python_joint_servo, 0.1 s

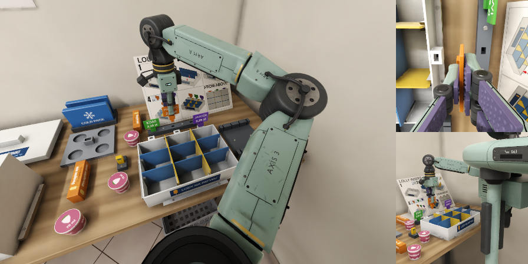R joints 41 111 -75 96 -68 102 -50, 704 92 141, 0 0 -100, 94 33 0, 3. Torso joints 592. Base. Head -1 44. Camera 238 -1 475, 72 -1 -70, -2 -100 0
arm.servo_j([0.714, 1.936, -1.303, 1.667, -1.179, 1.785, -0.867])
arm.gripper.move(0.003)
torso.move(0.592)
base.move(0.000, 0.000, 0.000)
head.move(-0.016, 0.769)

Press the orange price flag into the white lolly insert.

arm.servo_j([0.685, 1.953, -1.283, 1.760, -1.133, 1.761, -0.738])
arm.gripper.move(0.000)
head.move(-0.017, 0.766)
